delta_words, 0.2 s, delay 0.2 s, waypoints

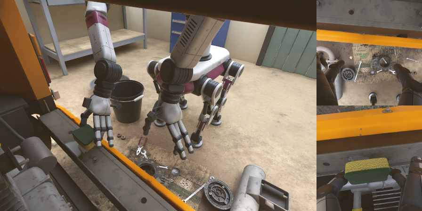R -237 453 457, -30 84 -44, 76 -7 -65, 76, tips 0 -52 145, 23 93 137, 0 41 146, -23 89 140. L 14 434 413, -17 96 -21, -76 1 65, 112, tips 0 65 145, 23 -102 129, 0 -64 147, -23 -102 129. Camera 927, 1 58 82, 100 -2 0

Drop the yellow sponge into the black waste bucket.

R left 15 up 4 near 3 tipaway 1 close 15t500505500i500504497m500496500r500508494 L right 0 tipaway 0 open 1t500500500i500500500m500500500r500500500
